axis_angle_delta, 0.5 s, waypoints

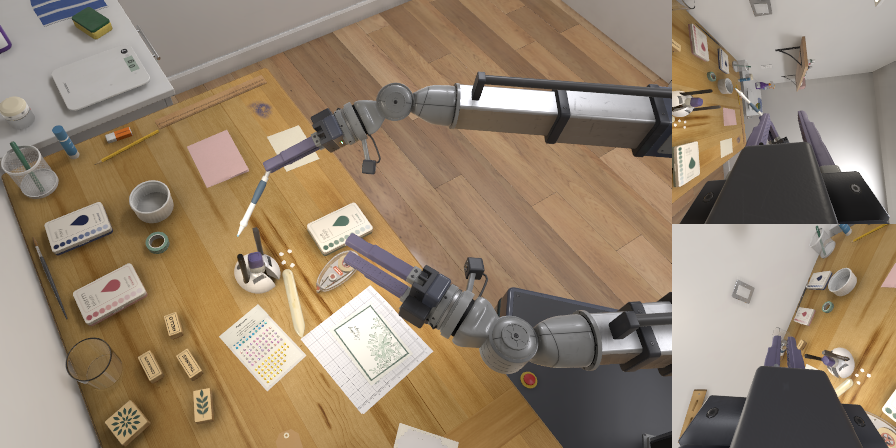R 905 41 291, 79 49 -37, -9 -51 -86, 9. L 722 222 378, 93 -37 0, -1 -2 100, 40. Camera 677 580 1047, 10 -51 -86, -97 -23 2

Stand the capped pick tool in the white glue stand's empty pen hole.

right position: 4.8 2.1 -7.2; rotation: -0.95 0.32 0.00 29.4; gripper: 0.0
left position: -0.5 1.7 0.0; rotation: -0.05 0.06 1.00 2.4
